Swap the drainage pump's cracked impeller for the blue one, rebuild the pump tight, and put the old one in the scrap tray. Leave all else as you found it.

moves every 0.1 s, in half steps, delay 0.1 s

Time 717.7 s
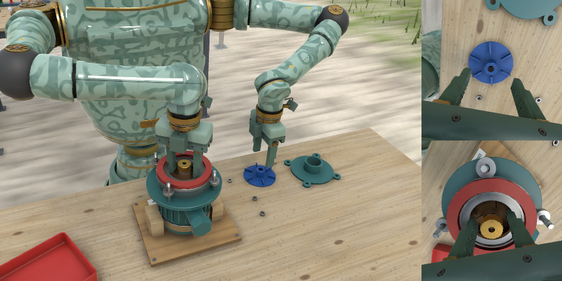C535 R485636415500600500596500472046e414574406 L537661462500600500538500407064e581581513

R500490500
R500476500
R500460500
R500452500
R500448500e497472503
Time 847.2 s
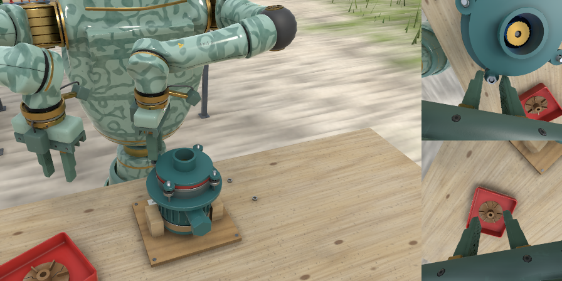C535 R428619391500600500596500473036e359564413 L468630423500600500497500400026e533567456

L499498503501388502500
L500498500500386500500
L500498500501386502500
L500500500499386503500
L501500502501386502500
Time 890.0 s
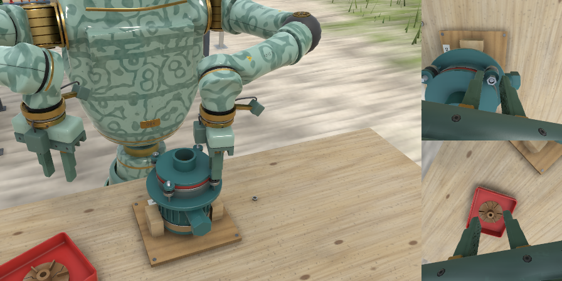C535 R428619391500600500596500473036e359564413 L501630409500600500527500404026e548571464

L501498502499384503500
L501498502501386502500
L498498501500386500500
L498498501500386500500
L500498500499386503500
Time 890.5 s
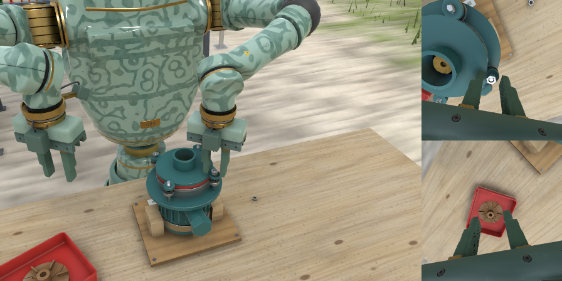C535 R428619391500600500596500473036e359564413 L501630409500600500598500479026e546561464

L501500502499388503500
L501500502499386503500
L500498500498386501500
L498498501500392500500e481476500
L499498503501434502500
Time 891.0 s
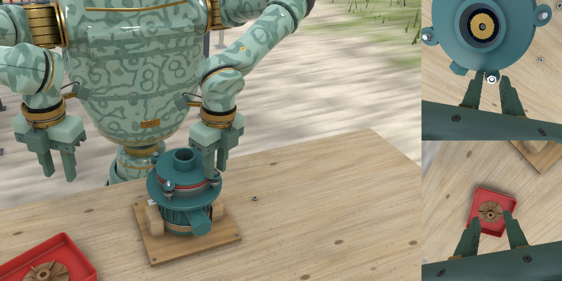C535 R428619391500600500596500473036e359564413 L502631409500600500572500570026e541552465

L501498502500478500500
hold
L498498501500500500500
L498500501500500500474
hold
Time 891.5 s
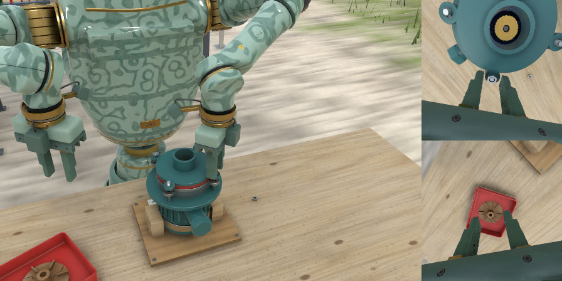C535 R428619391500600500596500474036e359565413 L501630409500600500538500593026e540550465

L501500502500508500500
L500500500500550500500
L500500500500592500500
L500500500500610500500
L500500500500614500500
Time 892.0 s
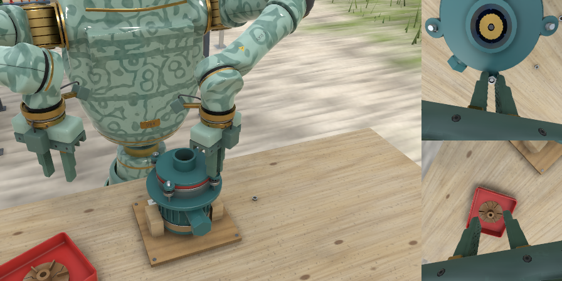C535 R428619391500600500596500473036e359565413 L501630409500600500568500573012e542554465

L500500500500616500500
L500500500499616498500
L500500500499614498500
L500500500501612497500
L500500500501612497500
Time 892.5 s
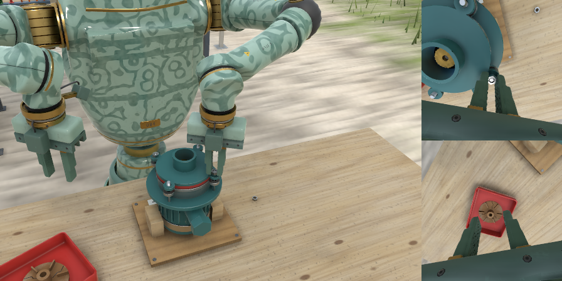C535 R428619391500600500596500473036e359565413 L501630409500600500596500473012e547565464

L500500500499614498500
L500500500500614500500
L500500500500614500500
L500500500499614498500
L500500500499614498500
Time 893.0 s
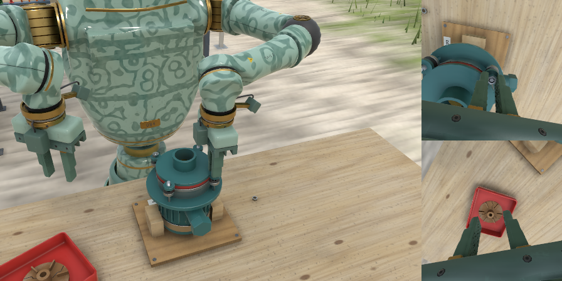C535 R428619391500600500596500473036e359565413 L501630409500600500521500402012e549575464

L500500500499614498500
L501500502499614498500
L501500502499616498500
L501500502499616498500
L501500502501614497500
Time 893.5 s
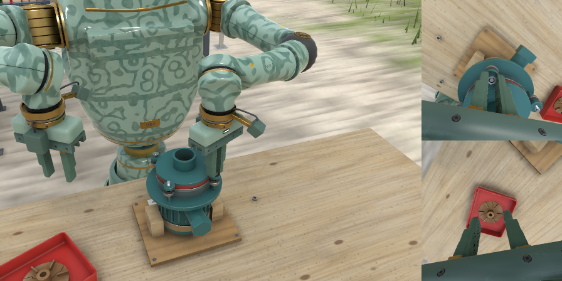C535 R428619391500600500596500473036e359565413 L501630409500600500423500436012e548585463

L501500502501612497500
L501500502502616499500
L501500502500614500500e485540499
L501500502500614500500
L501500502499606498500e492520501
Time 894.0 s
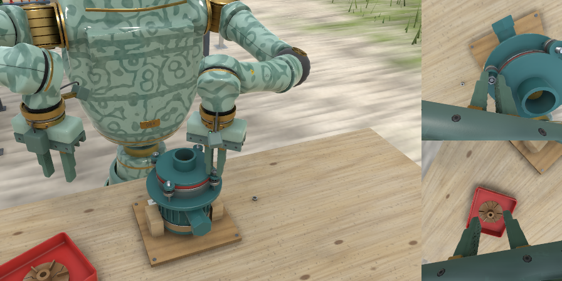C535 R428619391500600500596500473036e359564413 L501630409500600500408500539012e546594463

L501500502499564498500
L503500501500522500500
hold
hold
L503500501500500500514
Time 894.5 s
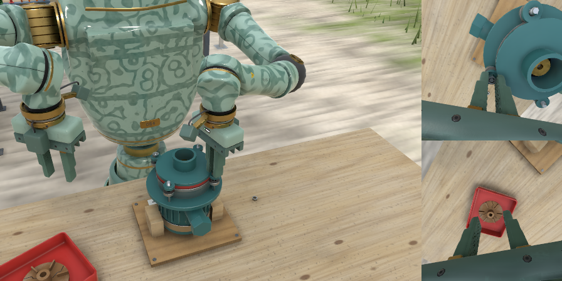C535 R428619391500600500596500473036e359564413 L501630409500600500439500579012e544597463

hold
hold
hold
L498498501500490500500
L498498501500450500500
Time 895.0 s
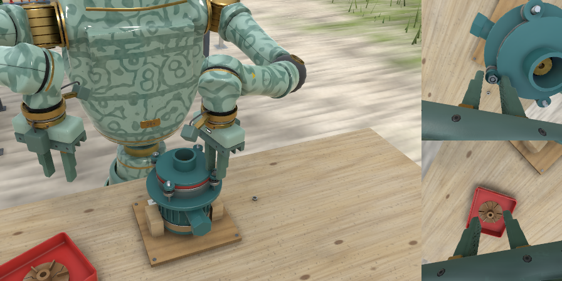C535 R428619391500600500596500474036e359564413 L502631409500600500439500580026e544597463

L498500501500408500500
L498498501500390500500
L498498501499384503500
L501498502499386503500
L501498502500386500500
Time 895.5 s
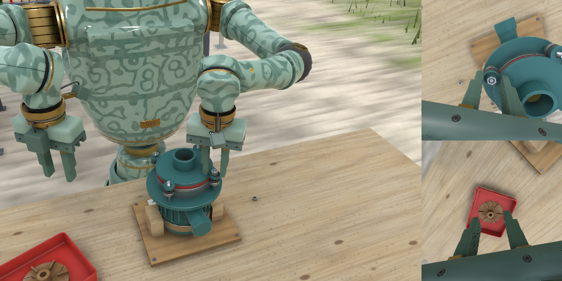C535 R428619391500600500596500473036e359564413 L501631409500600500403500523026e547589463

L498498501500386500500
L498498501499384503500
L501498502499386503500
L501498502501386502500
L500498500500386500500
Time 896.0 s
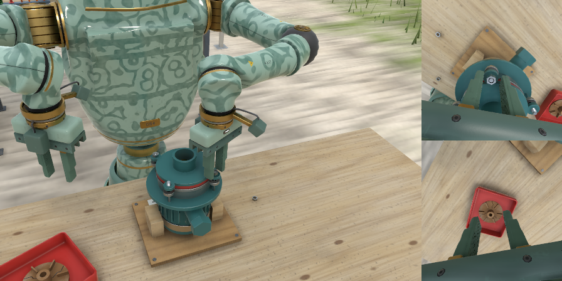C535 R428619391500600500596500473036e359564413 L501631409500600500444500417026e549579464

L500498500498386501500
L501498502499386503500
L501498502501386502500
L499498503501386502500
L498498501501388502500
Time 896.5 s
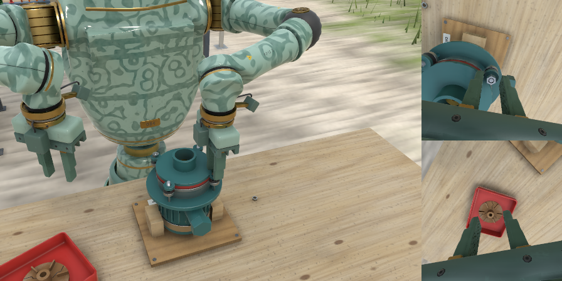C535 R428619391500600500596500473036e359564413 L502631409500600500548500412026e548569464

L500500500500386500500
L501500502498386501500
L501498502498388501500
L499498503499388503500
L498498501499384503500
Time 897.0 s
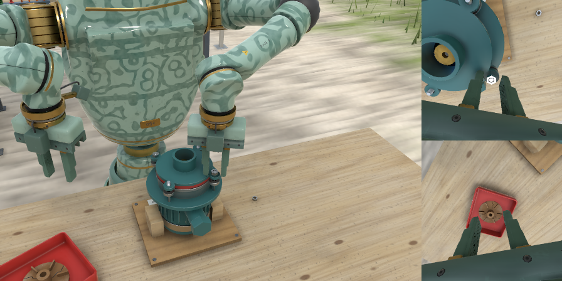C535 R428619391500600500596500473036e359564413 L502631409500600500600500501026e545559464

L500498500501384502500
L500498500501386502500
L501498502498394501500e487482500
L501498502498436501500
L501498502500478500500
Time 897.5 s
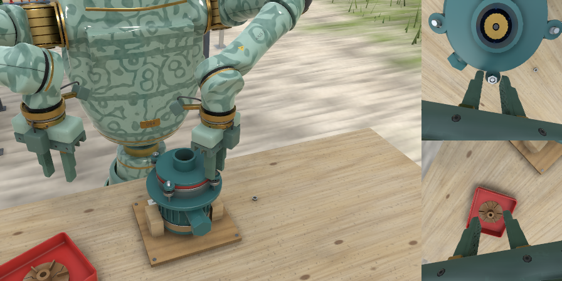C535 R428619391500600500596500473036e359564413 L501631409500600500547500588026e540551465

hold
hold
L498500501
hold
hold
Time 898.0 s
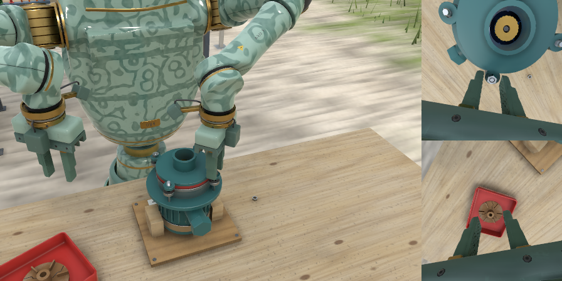C535 R428619391500600500596500473036e359565413 L501631409500600500538500593026e540551465

L498500501
hold
hold
hold
L501498502500500500474
L501498502500508500500
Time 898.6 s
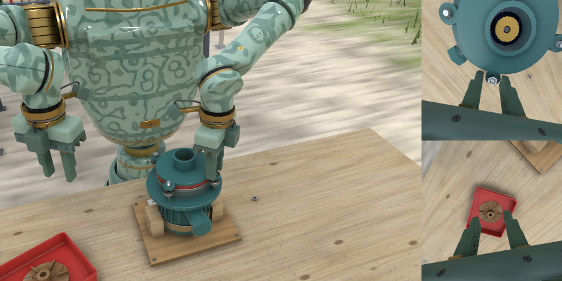C535 R428619391500600500596500473036e359565413 L501631409500600500538500593026e540551465

L500498500500548500500
L500498500500592500500
L500498500500612500500
L500498500500616500500
L500498500500614500500
